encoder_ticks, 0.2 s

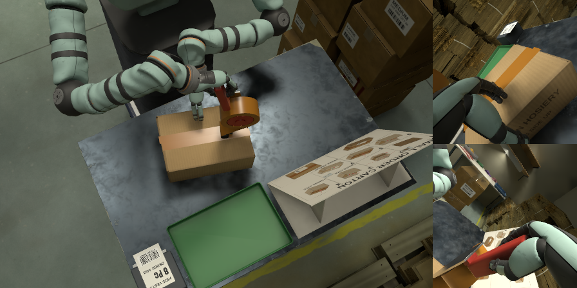R joints 61 35 -27 105 -128 90 144, 471 -17 1158, 12 24 -96, 26 93 26, 15, tips 16 25 104, 18 54 105, 4 53 104. L joints 48 18 -66 116 52 -117 108, 366 -43 923, 2 0 -100, -96 28 -2, 65, tips 13 0 105, 18 -77 105, 4 -78 106. Torso joints 315. Base. Camera 912 -281 2092, -32 19 -93, 46 89 2
2743,2449,1741,3245,588,3067,3683,15,16,25,104,18,54,105,4,53,104,2593,2257,1298,3363,2644,720,3282,65,13,0,105,18,-77,105,4,-78,106,315,0,0,2048

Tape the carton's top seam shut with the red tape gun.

2685,2477,1787,3280,623,3052,3663,0,19,59,87,17,29,93,4,43,100,2582,2258,1280,3350,2617,747,3275,65,13,0,105,18,-78,105,3,-78,105,315,0,0,2048
